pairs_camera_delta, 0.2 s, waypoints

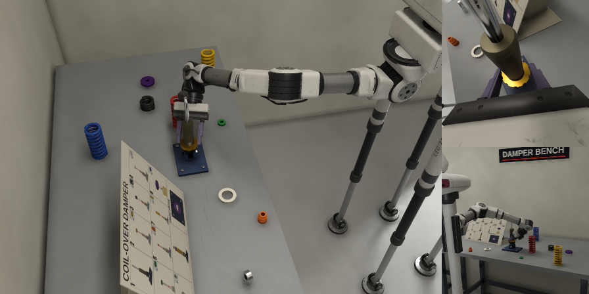R -103 -21 1482, -8 99 -6, -99 -8 7, 56. Base. Camera 1937, 0 -68 -73

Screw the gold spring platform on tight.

position x=-2 y=+0 z=-1 rotation rx=+0.5 ry=+13.3 rz=+14.3 grip=-9 | base forward=+0 left=+0 turn_left=+0.0
